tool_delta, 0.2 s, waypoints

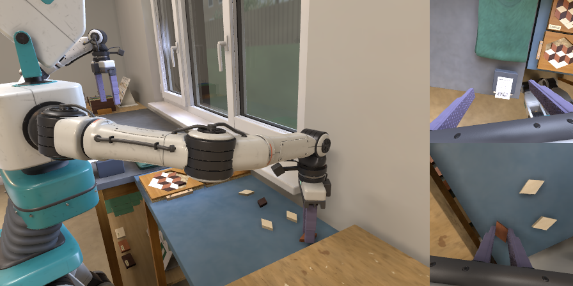R 220 488 622, 0 100 0, 17 0 99, 28. L -472 189 1204, 0 100 0, 69 0 -72, 128. Base. Camera 505, -2 33 94, 100 6 0

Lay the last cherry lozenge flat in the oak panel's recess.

R501502491500500499472 B500500500
